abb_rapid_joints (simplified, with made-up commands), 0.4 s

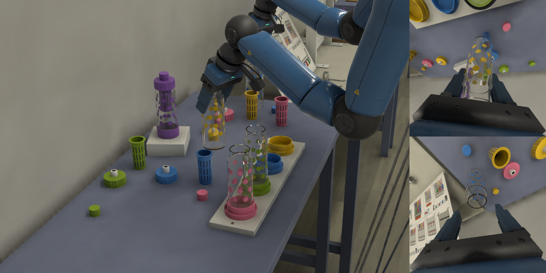R joints 25 26 83 0 -88 0, 606 -461 197, 31 -15 -94, 43 90 0, 77. L joints -20 9 110 1 -91 -2, 541 45 222, 43 -17 -89, 38 93 1, 56. Torso joints 768. Base. Camera 2 1284 793, 37 -82 -44, -92 -39 -4
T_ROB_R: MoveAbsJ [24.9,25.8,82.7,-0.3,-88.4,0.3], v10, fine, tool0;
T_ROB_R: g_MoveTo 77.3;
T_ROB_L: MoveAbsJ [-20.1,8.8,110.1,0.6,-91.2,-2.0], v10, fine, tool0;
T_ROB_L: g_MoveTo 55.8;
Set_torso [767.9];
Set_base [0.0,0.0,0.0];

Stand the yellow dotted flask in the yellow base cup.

T_ROB_L: MoveAbsJ [-31.8,7.1,109.6,0.3,-89.3,-0.9], v300, fine, tool0;
T_ROB_L: g_MoveTo 45.8;
Set_base [0.0,0.1,0.0];
